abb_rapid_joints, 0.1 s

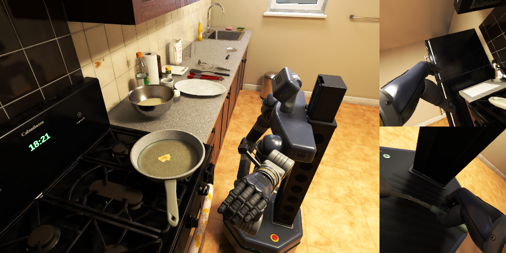R joints -10 19 -87 69 55 -73 -91, 71 65 318, 6 -8 -100, -98 16 -7, 9, tips 16 35 124, 21 59 126, 4 60 124, -12 59 121, -27 57 109. L joints 81 81 9 97 17 -83 6, 201 703 1125, 50 73 -47, -1 -54 -84, 96, tips 15 12 123, 21 -106 124, 4 -106 125, -13 -107 122, -28 -104 102. Torso joints 272. Camera 179 1027 1591, 26 -78 -57, -95 -31 -1
T_ROB_R: MoveAbsJ [-9.8,18.9,-86.5,69.3,54.9,-72.9,-90.6], vmax, fine, tool0;
T_ROB_R: g_MoveTo 9.5;
T_ROB_R: Set_thumb [15.9,35.2,123.8];
T_ROB_R: Set_index [20.9,59.3,125.9];
T_ROB_R: Set_middle [3.7,60.0,124.5];
T_ROB_R: Set_ring [-11.9,58.8,121.3];
T_ROB_R: Set_little [-27.3,57.2,109.3];
T_ROB_L: MoveAbsJ [80.8,81.3,9.0,96.8,17.4,-83.1,6.2], vmax, fine, tool0;
T_ROB_L: g_MoveTo 96.0;
T_ROB_L: Set_thumb [15.1,12.0,123.1];
T_ROB_L: Set_index [21.1,-105.7,124.2];
T_ROB_L: Set_middle [4.0,-106.2,125.3];
T_ROB_L: Set_ring [-12.5,-106.9,121.5];
T_ROB_L: Set_little [-28.1,-104.4,102.2];
Set_torso [271.9];

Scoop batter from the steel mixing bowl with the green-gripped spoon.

T_ROB_R: MoveAbsJ [-8.2,19.0,-87.5,71.4,54.5,-74.3,-89.5], vmax, fine, tool0;
T_ROB_R: g_MoveTo 0.0;
T_ROB_R: Set_thumb [17.6,54.1,116.5];
T_ROB_R: Set_index [20.1,44.6,120.5];
T_ROB_R: Set_middle [3.9,56.6,123.2];
T_ROB_R: Set_ring [-11.7,56.3,120.4];
T_ROB_R: Set_little [-27.2,57.2,109.3];
